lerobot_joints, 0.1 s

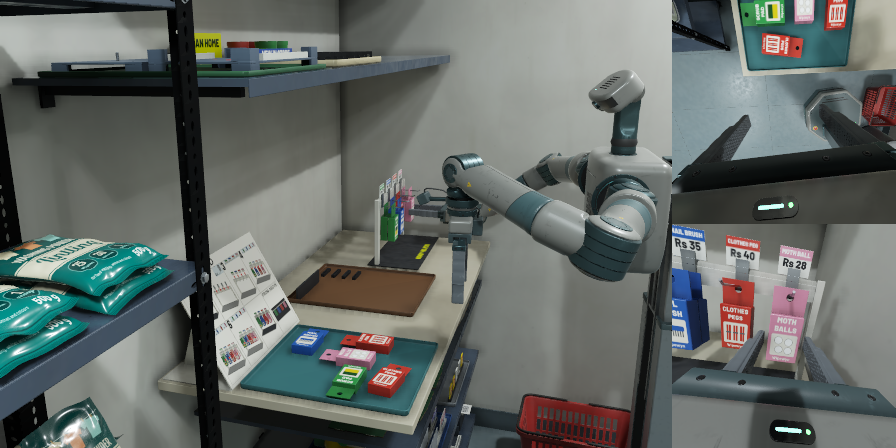R joints 56 78 -93 72 -89 -38 3, 692 -744 136, 100 -9 1, -9 -100 1, 72. L joints 102 79 -83 120 102 -105 43, 444 458 268, 0 0 -100, 0 -100 0, 128. Torso joints 748. Base. Camera 380 1852 788, 23 -94 -26, -97 -23 -2
{"right_j1.pos": 55.9, "right_j2.pos": 78.3, "right_j3.pos": -93.1, "right_j4.pos": 72.3, "right_j5.pos": -88.9, "right_j6.pos": -37.8, "right_j7.pos": 2.8, "right_grip.pos": 56, "left_j1.pos": 102.3, "left_j2.pos": 78.9, "left_j3.pos": -82.8, "left_j4.pos": 119.7, "left_j5.pos": 101.9, "left_j6.pos": -105.4, "left_j7.pos": 42.7, "left_grip.pos": 100, "t1.pos": 748.1, "forward.pos": 0.0, "left.pos": 0.0, "turn_left.pos": 0.0}

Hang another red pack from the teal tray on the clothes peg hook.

{"right_j1.pos": 52.9, "right_j2.pos": 83.2, "right_j3.pos": -93.4, "right_j4.pos": 79.9, "right_j5.pos": -85.7, "right_j6.pos": -41.2, "right_j7.pos": -1.3, "right_grip.pos": 56, "left_j1.pos": 102.3, "left_j2.pos": 78.9, "left_j3.pos": -82.8, "left_j4.pos": 119.7, "left_j5.pos": 101.9, "left_j6.pos": -105.4, "left_j7.pos": 42.7, "left_grip.pos": 100, "t1.pos": 748.1, "forward.pos": 0.0, "left.pos": 0.1, "turn_left.pos": 0.0}
